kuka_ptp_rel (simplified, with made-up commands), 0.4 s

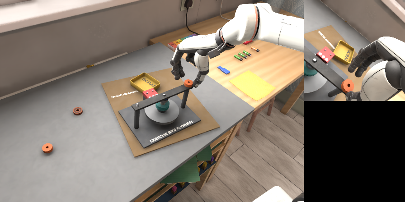R joints 0 -10 113 -2 47 -31, 585 38 142, 1 0 -100, 98 21 1, 44, tips 12 33 176, 34 98 178, 9 98 178, -14 57 94, -30 56 84. Torso joints 291. Base. Camera 125 488 641, 59 -40 -70, -50 -86 7

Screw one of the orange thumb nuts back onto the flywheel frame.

PTP_REL {A1 0.20, A2 -1.93, A3 1.78, A4 0.08, A5 0.25, A6 -0.31}
GRIP(44.3)
SET_thumb({thumb_x 2.7, thumb_y 2.3, thumb_z -0.2})
